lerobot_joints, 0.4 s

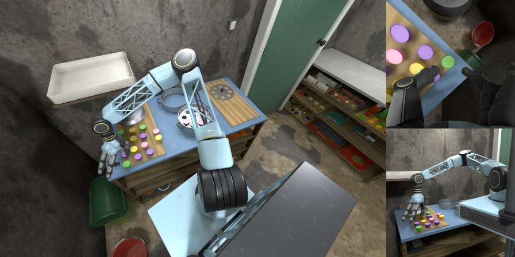R joints 29 72 73 116 -72 65 -39, 565 244 121, -13 7 -99, -45 88 13, 53, tips 0 -39 176, 30 124 157, 0 37 178, -30 125 157. Torso joints 551. Camera -1 158 925, 48 -37 -80, -61 -79 0
{"j1.pos": 29.1, "j2.pos": 72.3, "j3.pos": 73.5, "j4.pos": 115.7, "j5.pos": -71.5, "j6.pos": 64.9, "j7.pos": -38.6, "grip.pos": 35, "thumb_x.pos": 0.0, "thumb_y.pos": -39.0, "thumb_z.pos": 175.9, "index_x.pos": 30.3, "index_y.pos": 124.3, "index_z.pos": 157.0, "middle_x.pos": 0.0, "middle_y.pos": 36.9, "middle_z.pos": 178.3, "ring_x.pos": -30.3, "ring_y.pos": 124.5, "ring_z.pos": 156.8, "t1.pos": 551.3}

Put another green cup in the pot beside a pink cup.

{"j1.pos": 27.9, "j2.pos": 74.6, "j3.pos": 70.3, "j4.pos": 115.3, "j5.pos": -75.1, "j6.pos": 62.4, "j7.pos": -37.6, "grip.pos": 35, "thumb_x.pos": 0.0, "thumb_y.pos": -39.0, "thumb_z.pos": 175.8, "index_x.pos": 30.3, "index_y.pos": 124.4, "index_z.pos": 156.9, "middle_x.pos": 0.0, "middle_y.pos": 36.8, "middle_z.pos": 178.2, "ring_x.pos": -30.3, "ring_y.pos": 123.9, "ring_z.pos": 157.4, "t1.pos": 551.3}
